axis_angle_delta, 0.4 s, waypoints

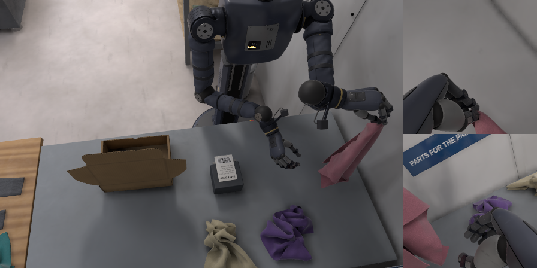R 544 88 158, 41 78 -47, 88 -47 0, 26, tips 15 26 124, 21 67 125, 4 68 126, -13 68 122, -28 70 109. L 593 217 497, 27 72 -64, -23 -60 -77, 0, tips 16 -40 125, 23 -52 126, 4 -49 125, -12 -47 122, -27 -49 109. Base. Camera 956 -385 1196, -48 10 -87, 15 99 3

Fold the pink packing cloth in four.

right position: 1.1 5.0 -0.7; rotation: 0.00 -0.01 -1.00 4.4; gripper: 2.6; thumb: 0.0 0.0 0.0; index: 0.0 0.0 0.0; middle: 0.0 0.0 0.0; ring: 0.0 0.0 0.0; little: 0.0 0.0 0.0
left position: 0.0 0.0 0.0; thumb: 0.4 -3.6 -1.9; index: -0.4 2.2 -1.0; middle: 0.1 0.8 -0.4; ring: 0.0 -0.1 0.0; little: 0.0 0.0 0.0
base: 0.0 0.0 0.0
